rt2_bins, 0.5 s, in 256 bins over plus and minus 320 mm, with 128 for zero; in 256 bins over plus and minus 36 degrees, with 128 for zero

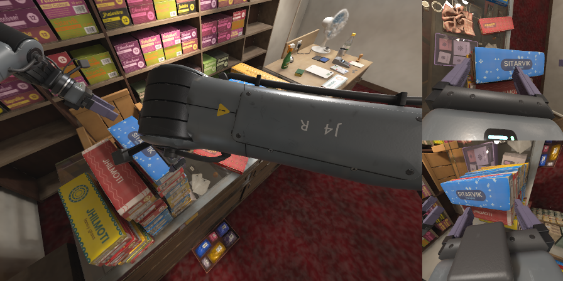R 463 189 432, 26 39 -88, -49 -74 -47, 94. L 605 434 425, 19 -57 -80, -66 -68 32, 94. Base. Camera 236 13 794, 63 11 -77, 17 -99 0

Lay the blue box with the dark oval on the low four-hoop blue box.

0 129 129 111 128 128 128 0 128 128 111 128 128 128 0 128 128 128
